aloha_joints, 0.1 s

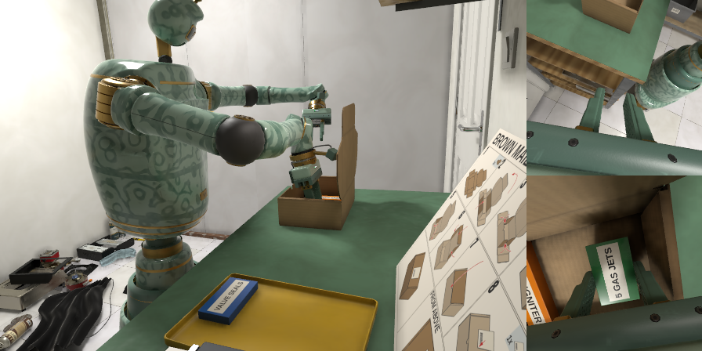R joints 84 24 -89 103 96 -106 125, 491 -76 37, 22 -4 -97, -20 -98 0, 51. L joints 93 72 -86 80 162 -103 -55, 482 385 159, -2 -67 -74, -100 2 1, 27. Torso joints 297. Base. Camera 521 -1002 349, -17 96 -23, 98 16 -6
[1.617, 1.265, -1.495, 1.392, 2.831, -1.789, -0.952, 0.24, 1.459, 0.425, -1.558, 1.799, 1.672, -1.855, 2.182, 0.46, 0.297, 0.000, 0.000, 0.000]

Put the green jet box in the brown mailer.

[1.617, 1.265, -1.495, 1.391, 2.832, -1.789, -0.953, 0.24, 1.427, 0.424, -1.564, 1.788, 1.623, -1.829, 2.168, 0.39, 0.297, 0.000, 0.000, 0.000]
